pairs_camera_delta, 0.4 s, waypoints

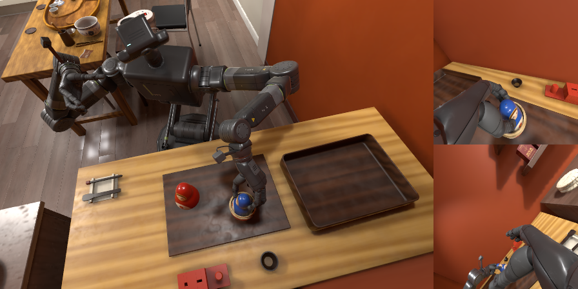R -386 -166 659, 94 21 -26, -31 84 -45, 96, tips 15 -12 123, 21 106 124, 4 106 125, -13 107 122, -28 104 102. L 84 172 676, -22 79 57, -81 -47 34, 42, tips 15 -19 124, 24 -75 125, 6 -77 126, -10 -43 56, -22 -42 51. Base. Camera 795, -5 -53 -85

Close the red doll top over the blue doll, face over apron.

R: position x=+0 y=+0 z=+0 | L: position x=-2 y=-7 z=-10 grip=+14 thumb thumb_x=+0 thumb_y=+10 thumb_z=+0 index index_x=+0 index_y=-10 index_z=+0 middle middle_x=+0 middle_y=-9 middle_z=+0 ring ring_x=+0 ring_y=+2 ring_z=+6 little little_x=+1 little_y=+2 little_z=+5 | base forward=+0 left=+0 turn_left=+0.0
